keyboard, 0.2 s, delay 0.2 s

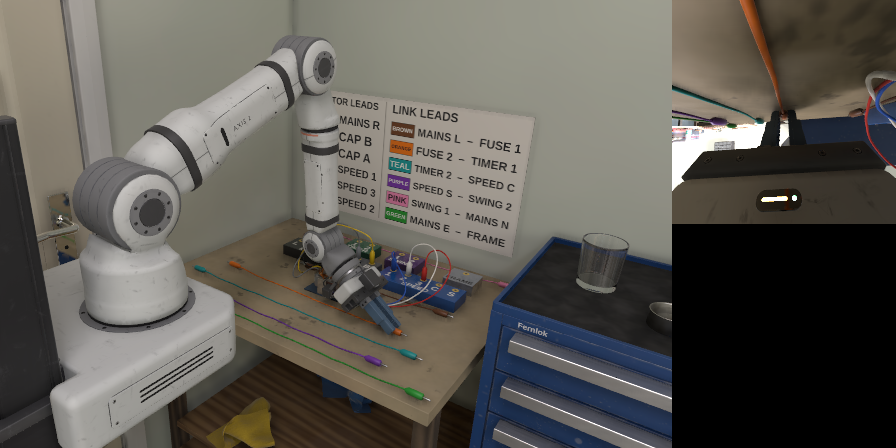R 132 587 949, 64 58 -50, 61 1 80, 11. Base. Camera 602, 1 36 93, 100 -3 0

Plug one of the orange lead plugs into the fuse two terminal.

> r9 w1 x11
